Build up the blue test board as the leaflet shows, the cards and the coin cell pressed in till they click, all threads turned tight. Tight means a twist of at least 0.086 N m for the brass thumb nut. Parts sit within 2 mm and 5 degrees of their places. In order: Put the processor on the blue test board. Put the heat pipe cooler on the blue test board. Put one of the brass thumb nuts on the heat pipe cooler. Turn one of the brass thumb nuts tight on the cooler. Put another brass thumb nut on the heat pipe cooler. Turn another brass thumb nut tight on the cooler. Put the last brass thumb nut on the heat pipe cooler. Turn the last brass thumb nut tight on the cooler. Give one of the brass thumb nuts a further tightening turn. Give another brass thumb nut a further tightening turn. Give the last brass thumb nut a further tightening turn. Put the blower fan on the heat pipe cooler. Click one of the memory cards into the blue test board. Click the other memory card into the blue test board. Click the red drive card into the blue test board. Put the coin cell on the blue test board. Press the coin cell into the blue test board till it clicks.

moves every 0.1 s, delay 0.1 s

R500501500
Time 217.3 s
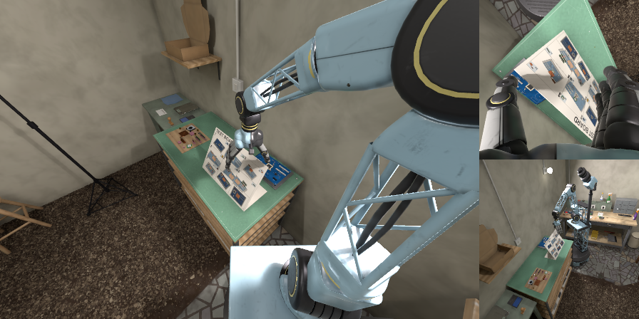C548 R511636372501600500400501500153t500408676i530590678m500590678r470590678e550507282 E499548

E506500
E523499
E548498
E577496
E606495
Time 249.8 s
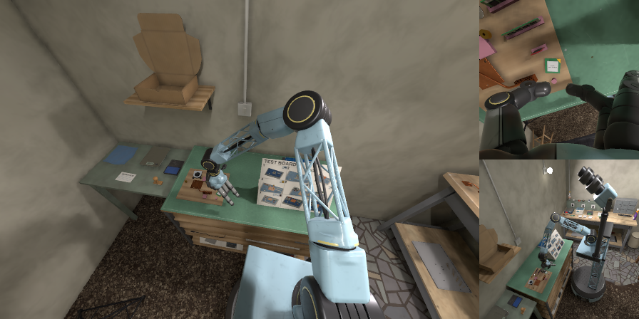C548 R470713376504600498584495445025t500474658i530621661m500522660r470621661e553570354 E515548

Ri500503497r500503497
hold
hold
R500502502
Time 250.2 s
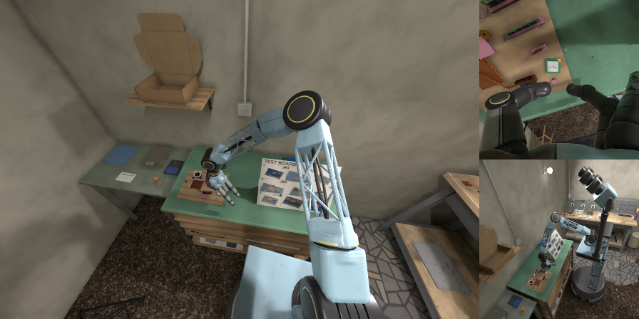C548 R470713376504600498584495445026t500474658i530624657m500523660r470624657e553570354 E515548

R500505504
R500508506
R500510508
R500514511500499501500
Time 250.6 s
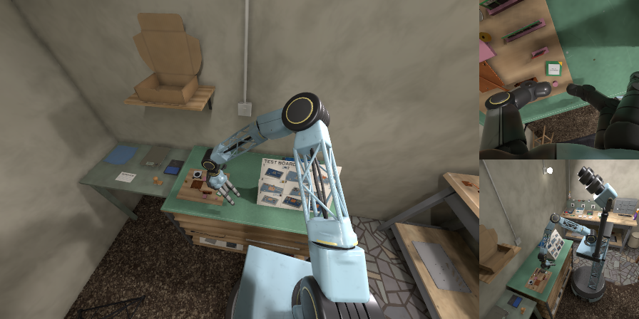C548 R470715377504600497583495445026t500474658i530625657m500523660r470625657e552571355 E515548

R500519512
R500521508
R500520503
R500516499
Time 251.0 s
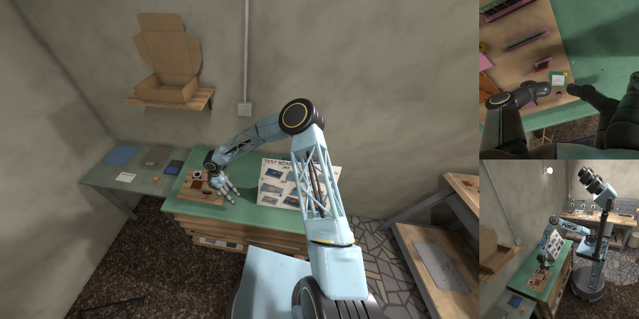C548 R470723381503600497584496446026t500474658i530625657m500523660r470625657e551577358 E515548

R500512500
R500508501
R500506500
R501504500
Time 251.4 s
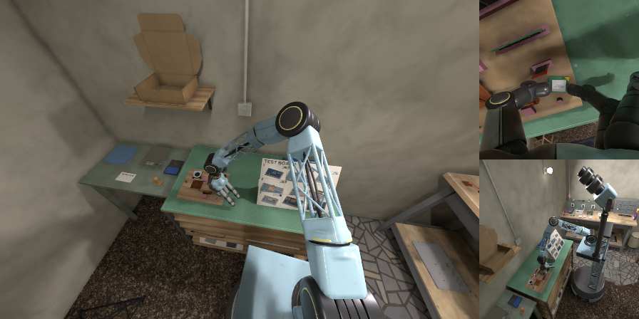C548 R470727381503600497584496446026t500474658i530625657m500523660r470625657e550581359 E515548

R501503499
R500502500
hold
Rt500501501m500498500
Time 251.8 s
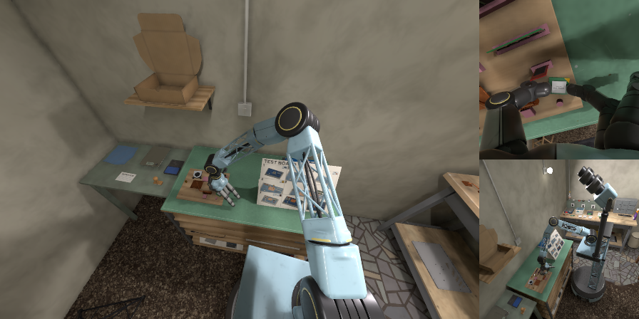C548 R470728382503600498584496446025t500475657i530625657m500523660r470625657e549581360 E515548

Rt500504501m500495500
hold
Rm500495500
Rt500503501m500501500
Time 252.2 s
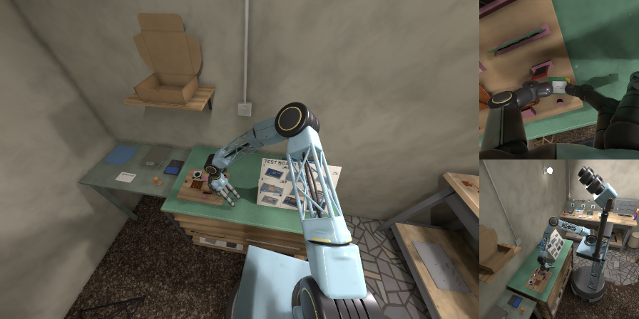C548 R470728382503600498584496446019t500478657i530625657m500520660r470625657e549581360 E515548

Rt500499500i500499501m500498499r500499501
Rt500499499i500495505m500497498r500495505
Rt500500499i500493506m500495498r500493506
Ri500493506m500496499r500493506
R500499499r500495504
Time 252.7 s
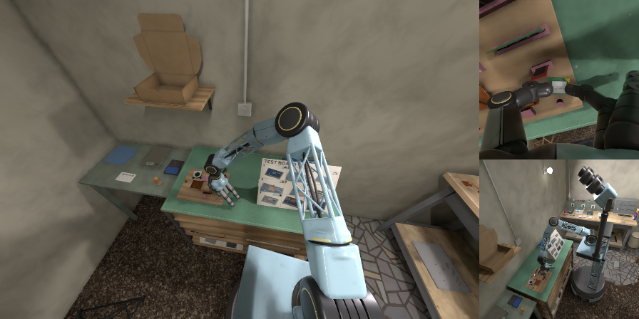C548 R470728381503600498584496446019t500478657i530619662m500520660r470619662e549581360 E515548

R500498500i500496503r500496503
R500496500
R501493500t500501500r500497502
R501491499i500498502r500497502
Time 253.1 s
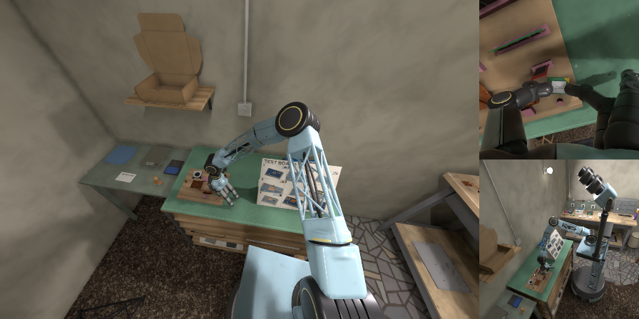C548 R470727381503600498584496446019t500477657i530615665m500519660r470615665e550581359 E515548

R500490500
R500490500t500502499i500499501r500497502
R500491501i500502498
R501494500
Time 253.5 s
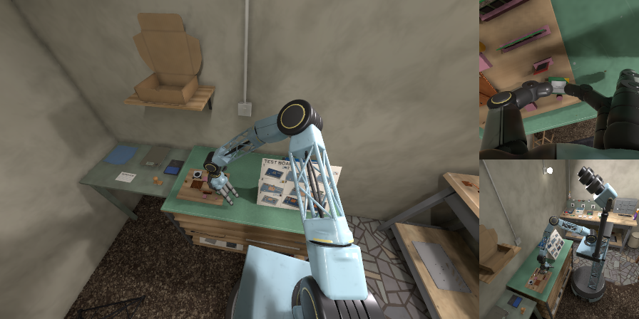C548 R470724381503600498584496446019t500477658i530614666m500519660r470612667e550579358 E515548

hold
hold
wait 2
R500494501
R500488502500501500500
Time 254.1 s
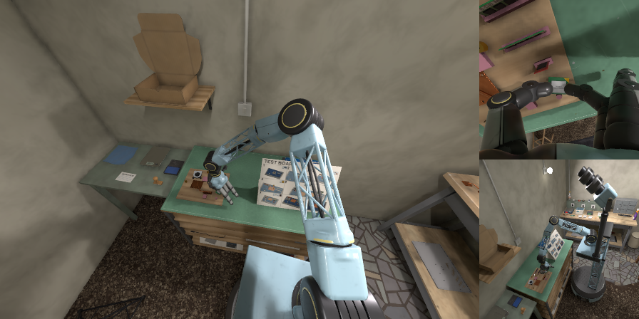C548 R470723381503600497584496446019t500477658i530611668m500519660r470611668e551578358 E515548

R502481507500504500500
R504478513500507500500e510492496
R508475526500512500500
R513475534500517500500
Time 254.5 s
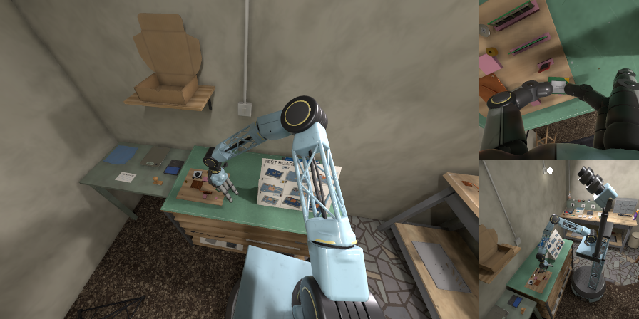C548 R471716384503600498581496442019t500477658i530611668m500519660r470611668e553574357 E515548

R516477540500520500500
R518481541500522500500
R520484542500523500500
R523487541500524500500
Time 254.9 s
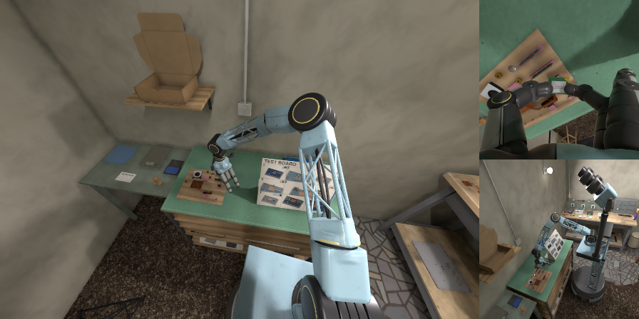C548 R477707399502600497563496423019t500477658i530611668m500519660r470611668e558572355 E515548

R525489539500524500500
R528490538501525500500
R531491536501525500500
R533492534501526500500
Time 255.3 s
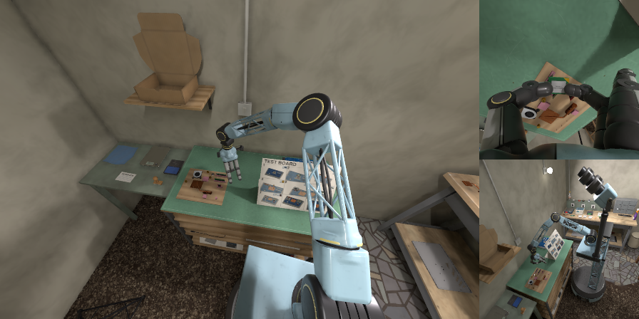C548 R486702415501600496533496406019t500477658i530611668m500519660r470611668e562572355 E515548

R535493531501526500500
R538494528501526500500e517500499
R541495524501526500500e518498498
R543497522501526500500
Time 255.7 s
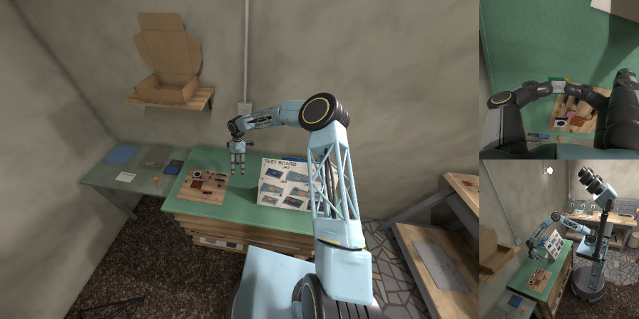C548 R501699427499600497497497400019t500477658i530611668m500519660r470611668e567572355 E515548

R544498519501526500500
R545498515500525500500
R548499511500525500500
R548500508500524500500
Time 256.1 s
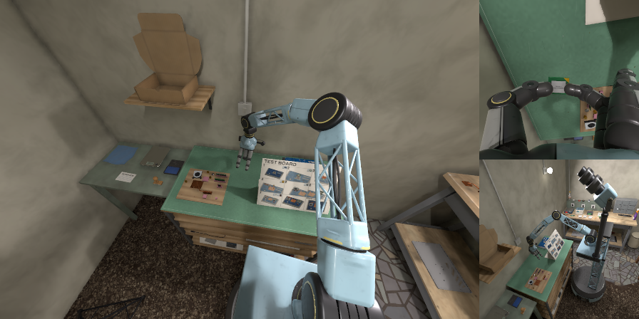C548 R518698435498600498462498408019t500477658i530611668m500519660r470611668e574570353 E515548

R548501506501523499500
R548500505501522499500
R549501502500522499500
R549502500500521500500
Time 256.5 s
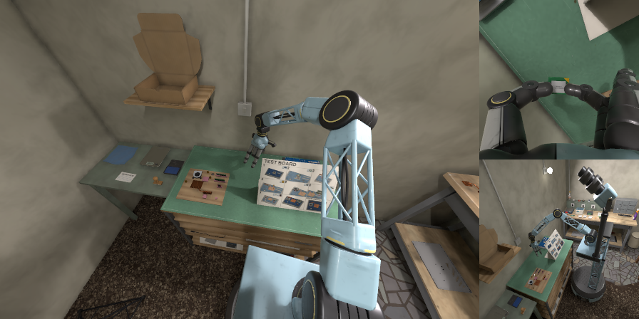C548 R537698438498600500434499425019t500477658i530611668m500519660r470611668e581567350 E515548

R549503499500520500500
R549503498500520500500
R549503497500519499500
R550504496500518499500
